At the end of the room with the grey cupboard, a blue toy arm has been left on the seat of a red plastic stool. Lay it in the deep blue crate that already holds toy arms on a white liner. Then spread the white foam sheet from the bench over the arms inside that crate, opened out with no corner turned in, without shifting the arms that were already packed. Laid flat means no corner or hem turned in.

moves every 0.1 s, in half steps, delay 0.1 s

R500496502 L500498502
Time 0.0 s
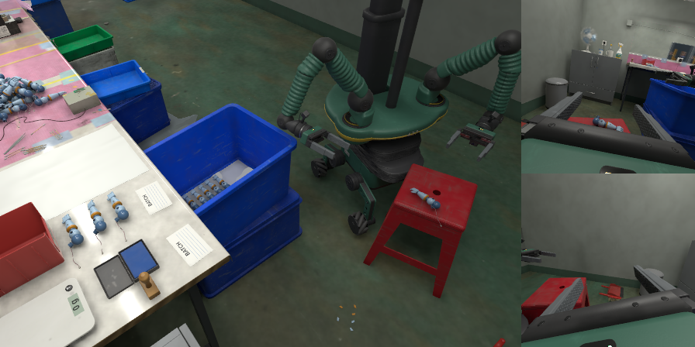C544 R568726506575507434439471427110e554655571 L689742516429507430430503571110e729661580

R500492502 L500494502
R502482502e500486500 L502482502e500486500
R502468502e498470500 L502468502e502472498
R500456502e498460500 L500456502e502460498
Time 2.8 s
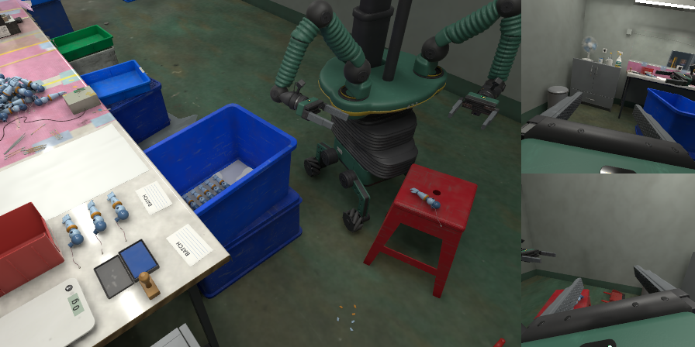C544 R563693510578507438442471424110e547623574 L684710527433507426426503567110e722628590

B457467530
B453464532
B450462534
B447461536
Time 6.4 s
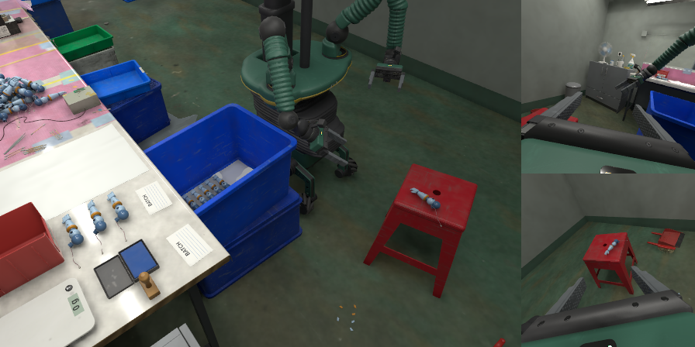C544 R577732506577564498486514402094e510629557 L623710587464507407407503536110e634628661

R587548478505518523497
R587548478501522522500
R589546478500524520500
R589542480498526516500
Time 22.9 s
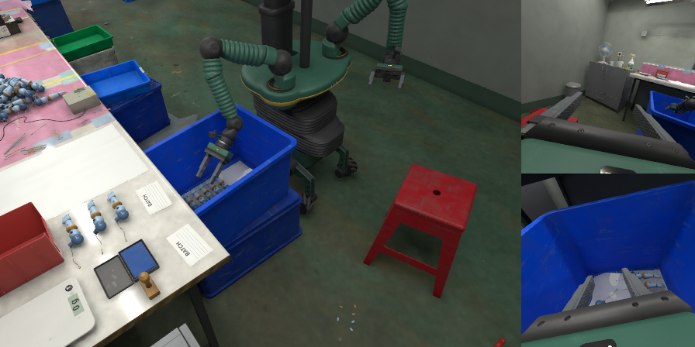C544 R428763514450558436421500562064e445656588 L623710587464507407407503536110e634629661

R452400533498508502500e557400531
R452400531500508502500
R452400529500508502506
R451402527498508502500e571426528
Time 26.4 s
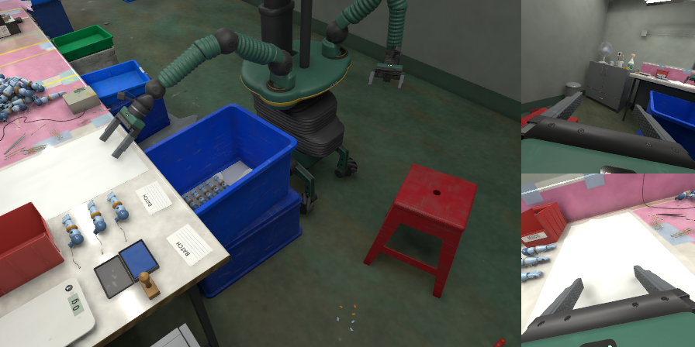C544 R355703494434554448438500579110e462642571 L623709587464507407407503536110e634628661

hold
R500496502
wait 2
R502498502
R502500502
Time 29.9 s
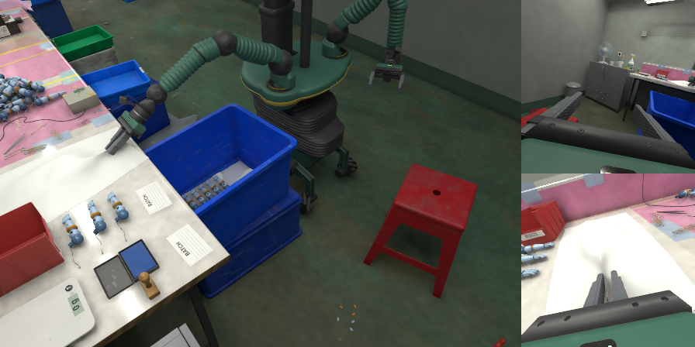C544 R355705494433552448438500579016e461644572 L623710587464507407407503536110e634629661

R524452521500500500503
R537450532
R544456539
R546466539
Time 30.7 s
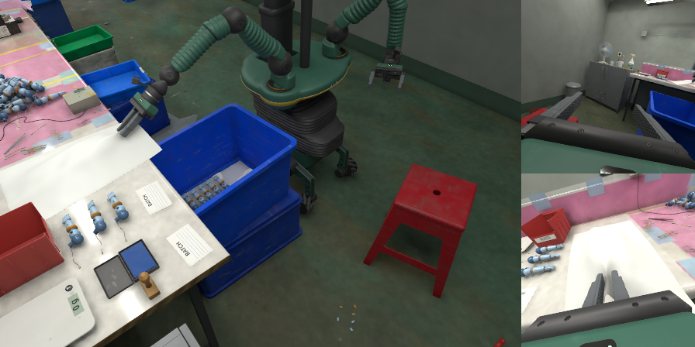C544 R368693504433552448439500579018e472627582 L623710587464507407407503536110e634629661

R500498502
hold
R502496502500500500491
R502496502500500500491
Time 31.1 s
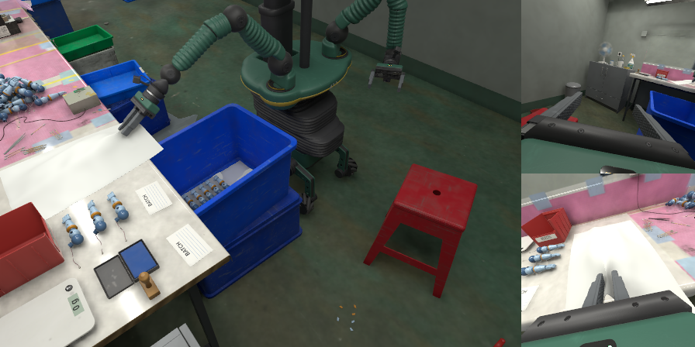C544 R368692504433553448438500579018e473626583 L623709587464507407407503536110e634628661

R500496502500500500493
hold
hold
R502496502500500500505
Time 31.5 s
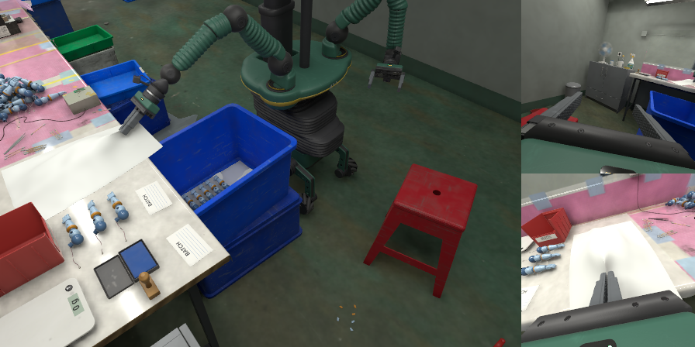C544 R368692504433553448438500579003e473626582 L623709587464507407407503536110e634629661

hold
hold
R500498502500500500497
hold
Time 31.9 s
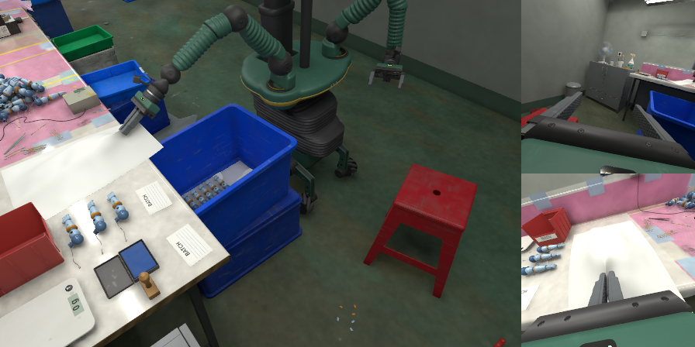C544 R368692504433553448438500579006e473626582 L623710587464507407407503536110e634629661

R500496502500500500505
R500496504500500500505
hold
hold
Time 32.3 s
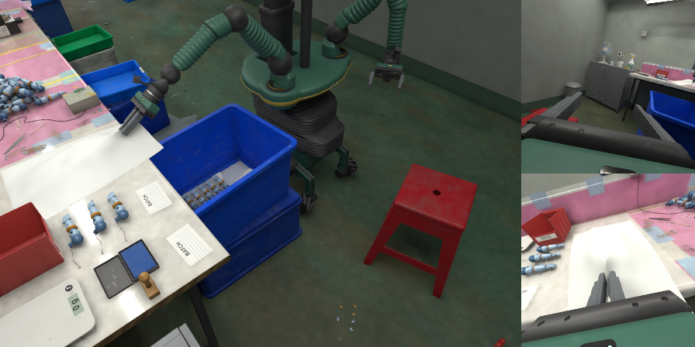C544 R368692504433553448438500579006e473626582 L623710587464507407407503536110e634629661

hold
R529504507502500496500
R559512515505498493500
R580518521507496489500
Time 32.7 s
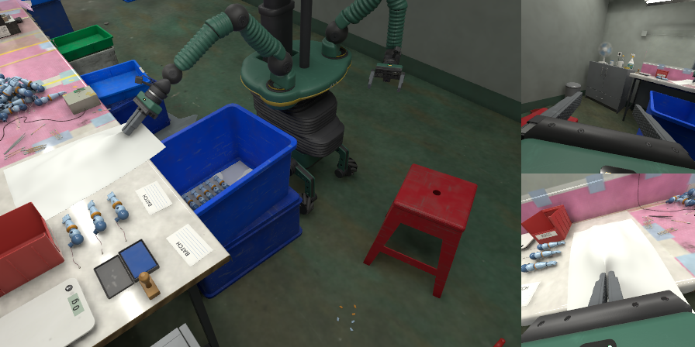C544 R374694506435556449438500578005e476623583 L623709587464507407407503536110e634629661

R592524524510496485500
R594534527512496485500
R591544528514496485500
R585554528514496483500
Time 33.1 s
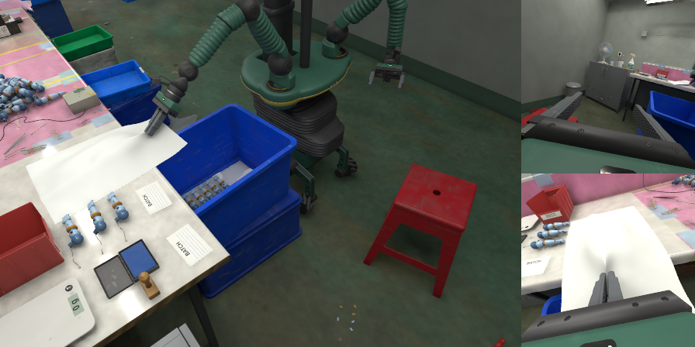C544 R391700510441564451436500577005e485619585 L623710587464507407407503536110e634629661

R581560527514496483500
R577566529514496483500
R573568528514496485500
R569572528514496485500
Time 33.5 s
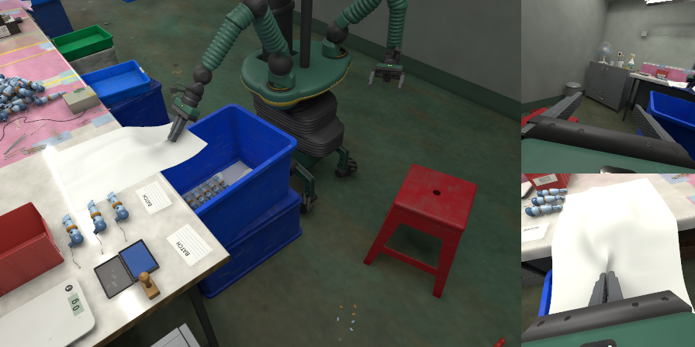C544 R411715516451576457433500575006e492616585 L623710587464507407407503536110e634628661

R565576528512496485500
R561580529512498485500
R555580530514498485500
R549582530512498485500
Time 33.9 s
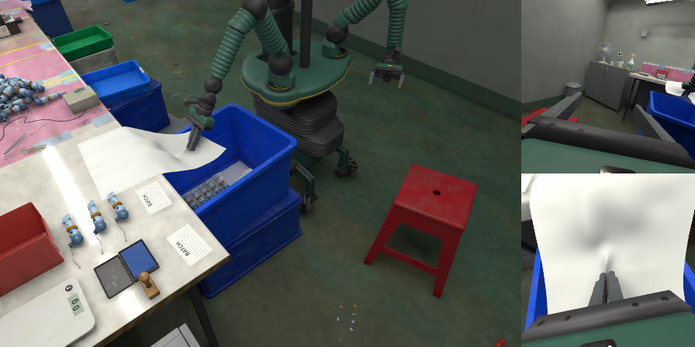C544 R424733522460584463432500573005e491618581 L623710587464507407407503536110e634628661

R545586529512498487500
R539588531512500487500
R535590530512500487500
R531588530509500489500
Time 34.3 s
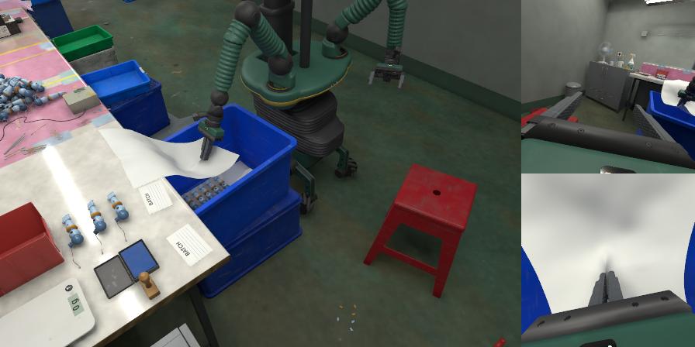C544 R432750527468590470432500573005e484622578 L623710587464507407407503536110e634628661

R531584532509500489500
R533580532509500489500
R533578532509498489500
R534576534511498489500
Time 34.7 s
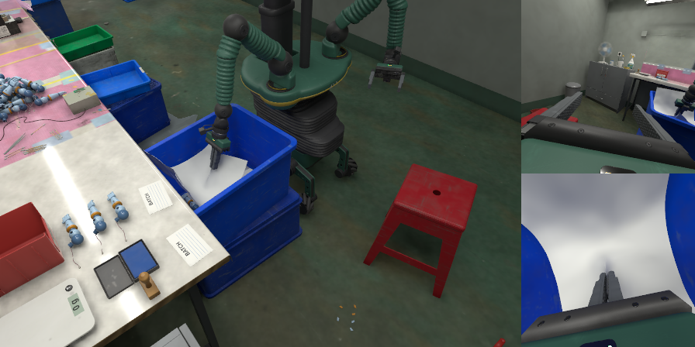C544 R438769533475594476431500573005e473631573 L623710587464507407407503536110e634628661

R536570536511500489500
R538566537509500489500
R538562537509500489500
R538558539509500489500
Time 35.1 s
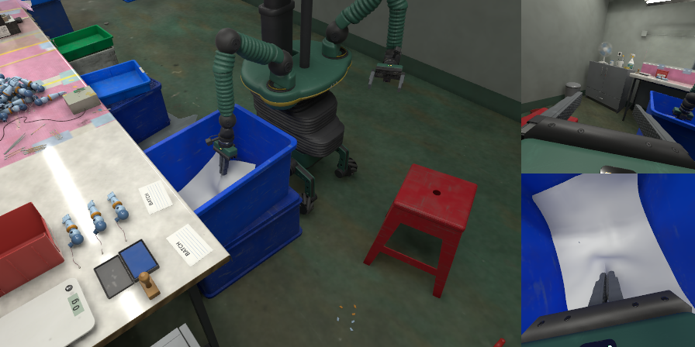C544 R447787542484598485431500572005e464644568 L623710587464507407407503536110e634628661

R538554539509500491500
R536548536509500491500
R536542536507500491500
R534536534507500493500
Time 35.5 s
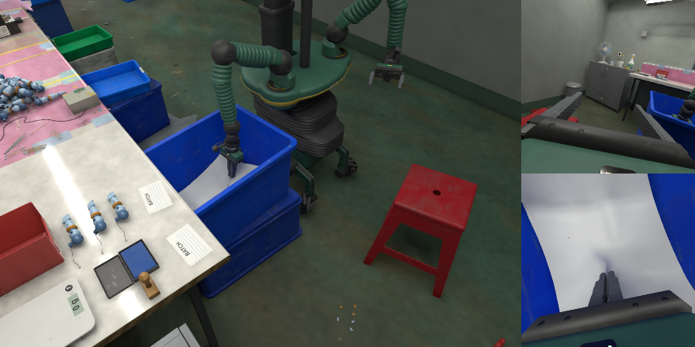C544 R454797548490599491431500572005e460651566 L623710587464507407407503536110e634628661

R534532534507500495500
R534530534505500494500
R533528532505500494500e489532495
R527524527505500494500
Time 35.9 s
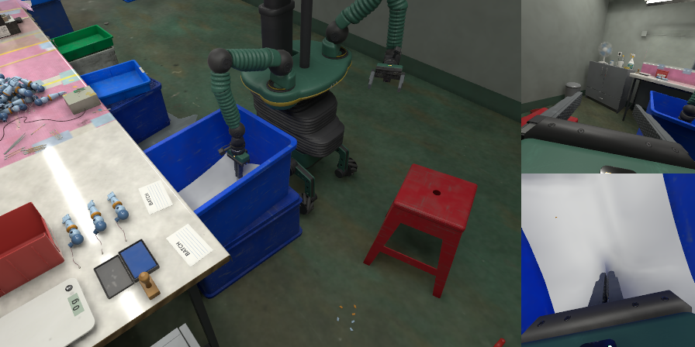C544 R462805555495600495431500573005e456658566 L623710587464507407407503536110e634628661

R522518521504500496500
R511508513
R505500507500500498500
hold
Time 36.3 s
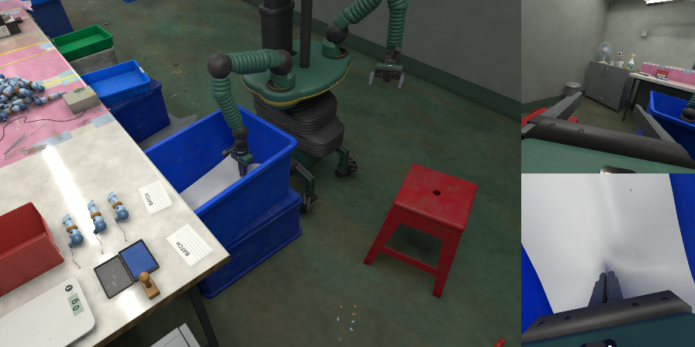C544 R466808559497600497431500573005e454663565 L623710587464507407407503536110e634628661

R500496500
hold
hold
hold
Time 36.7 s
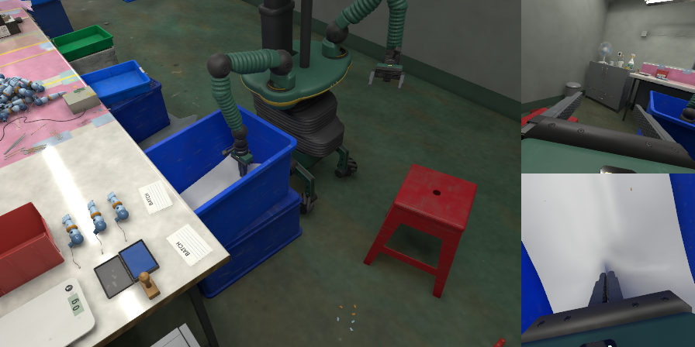C544 R466808559498600497431500573005e455663565 L623710587464507407407503536110e634628661

hold
hold
hold
R500498502500500500540
R500498502500500500540
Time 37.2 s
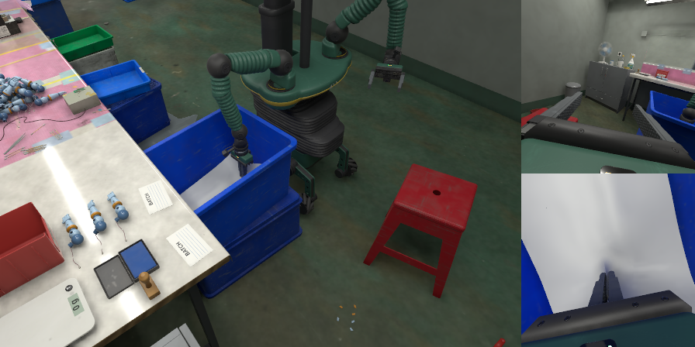C544 R465808559498600497431500573005e455663565 L623710587464507407407503536110e634628661

R500496500500500500540
R500496500500500500540
R500496502500500500540
R500498502500500500540
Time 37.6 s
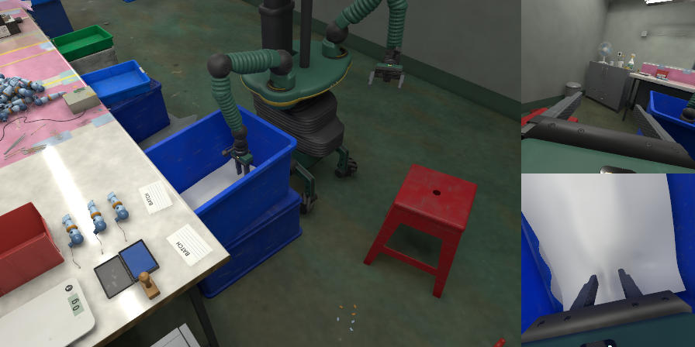C544 R465808559498600497431500573053e455663565 L623710587464507407407503536110e634628661

R500498502500500500540
R500496500500500500529
R500496500
hold
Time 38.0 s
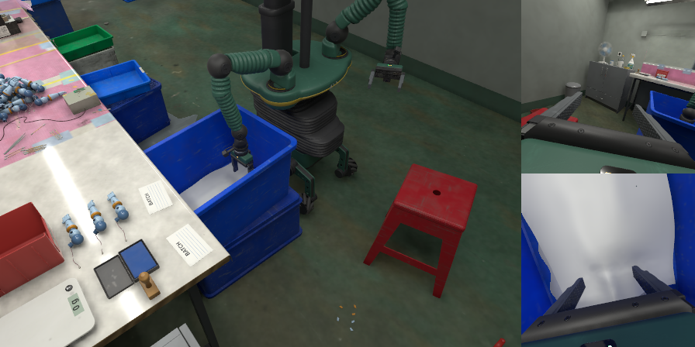C544 R465808559498600498431500573109e455663565 L623710587464507407407503536110e634628661

hold
hold
R491468493
R480438482498500502500
R469420468496500504500
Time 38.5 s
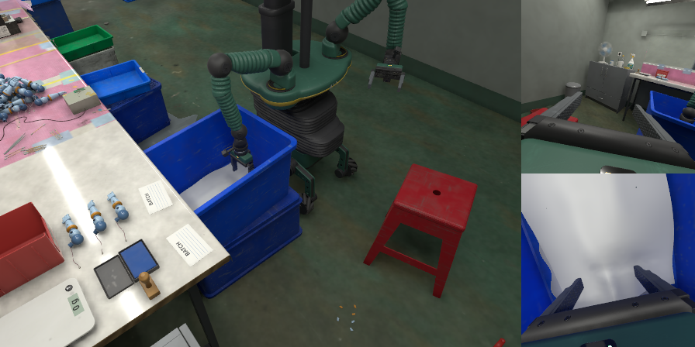C544 R464804557497600497431500573110e458656565 L623709587464507407407503536110e634628661

R458416459496500504500
R449416450493500505500
R446418446493500509500
R446418448493500509500
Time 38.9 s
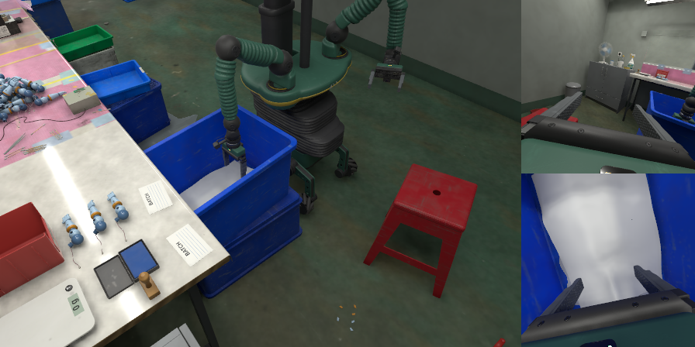C544 R454787548493600493431501573110e470640564 L623710587464507407407503536110e634629661

R449414450491500509500
R455408457491500507500
R462402463493500507500
R467398468495500507500e562454519
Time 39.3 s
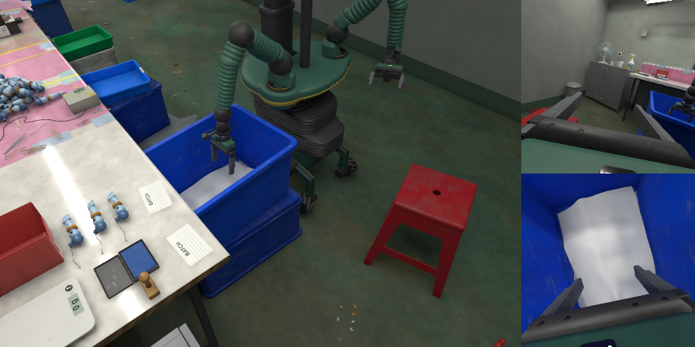C544 R445771539488599488431501573110e480632565 L623710587464507407407503536110e634628661

R471396473495500507500
R474394479495500506500
R478394481495500506500
R480394484495500506500e549468530
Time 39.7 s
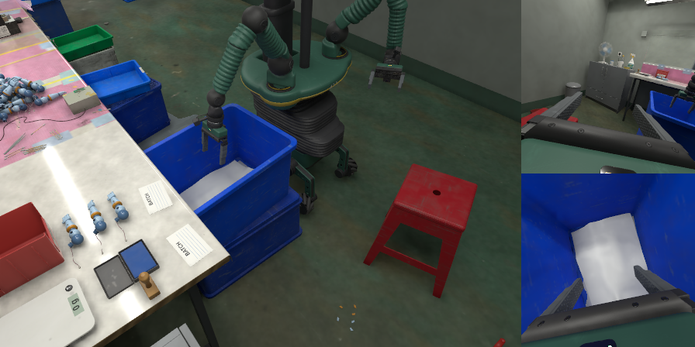C544 R438746532483597483431500572110e495620573 L623710587464507407407503536110e634628661

R480396484495500506500
R481410486495500506500
R485432490
R491462495
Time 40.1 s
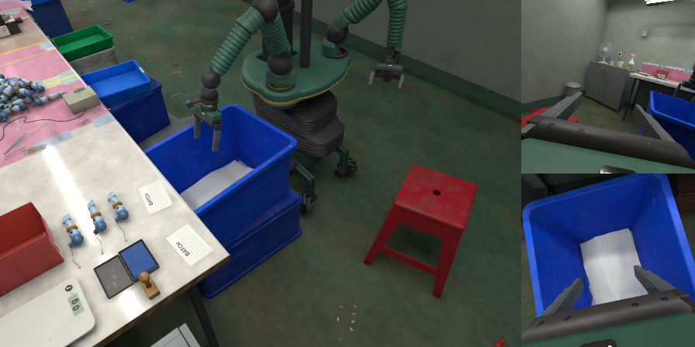C544 R435728529479596480431500572110e501616578 L623710587464507407407503536110e634628661

R496486500
hold
hold
hold
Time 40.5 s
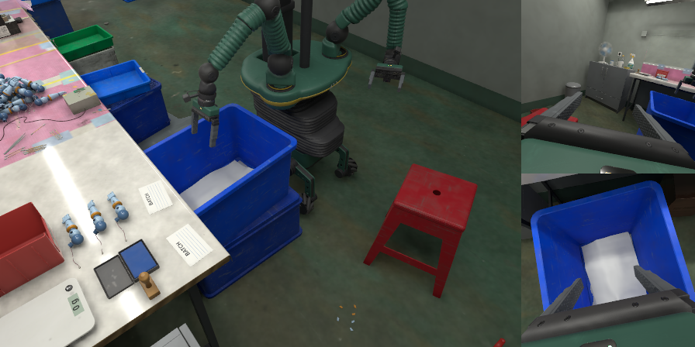C544 R434723528479596480431500572110e502615579 L623710587464507407407503536110e634628661

hold
hold
hold
hold
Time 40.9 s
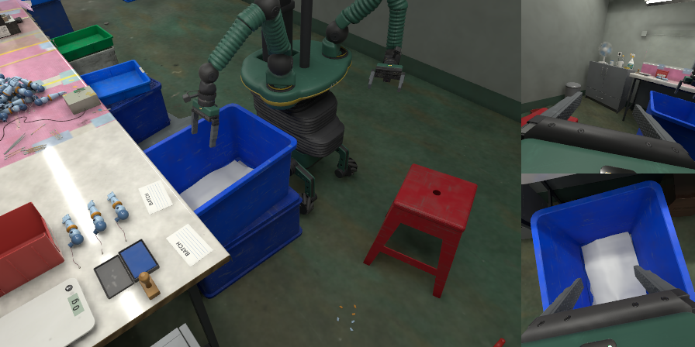C544 R434723528479596480431500572110e502615579 L623710587464507407407503536110e634628661

hold
hold
hold
hold
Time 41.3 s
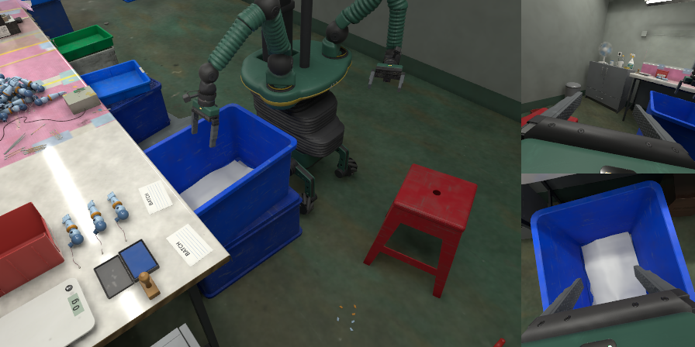C544 R434723528479596480431500572110e502616579 L623710587464507407407503536110e634628661

done
